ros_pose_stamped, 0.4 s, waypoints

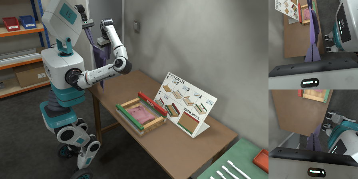R 317 -129 388, 11 24 -96, -99 -7 -13, 2. L 319 118 417, 11 -48 -87, -99 -2 -11, 2. Base. Camera -269 -1211 941, 51 66 -56, 81 -59 4
right_pose: {position: {x: 0.3173, y: -0.1286, z: 0.3881}, orientation: {x: -0.731, y: 0.669, z: 0.042, w: 0.128}}
right_gripper: {position: 0.0019}
left_pose: {position: {x: 0.3192, y: 0.1179, z: 0.4170}, orientation: {x: 0.682, y: -0.686, z: 0.215, w: 0.135}}
left_gripper: {position: 0.0023}
base: {forward: 0.0000, left: 0.0000, turn_left: 0.000}

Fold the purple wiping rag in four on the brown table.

right_pose: {position: {x: 0.3210, y: -0.1212, z: 0.4009}, orientation: {x: -0.714, y: 0.690, z: 0.004, w: 0.121}}
right_gripper: {position: 0.0000}
left_pose: {position: {x: 0.3155, y: 0.1309, z: 0.3993}, orientation: {x: 0.673, y: -0.694, z: 0.230, w: 0.111}}
left_gripper: {position: 0.0036}
base: {forward: 0.0001, left: -0.0001, turn_left: 0.000}
